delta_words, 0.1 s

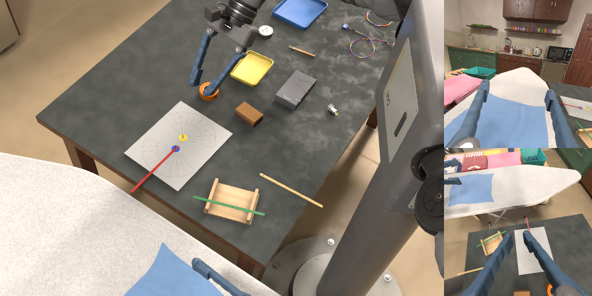R -20 833 745, -44 76 -47, -79 -8 60, 24. L -50 893 297, -91 7 42, 42 5 91, 124. Camera 1121, 2 82 57, 100 -3 0

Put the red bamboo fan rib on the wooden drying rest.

R left 42 down 55 near 15 tipright 2 L right 0 tipaway 0
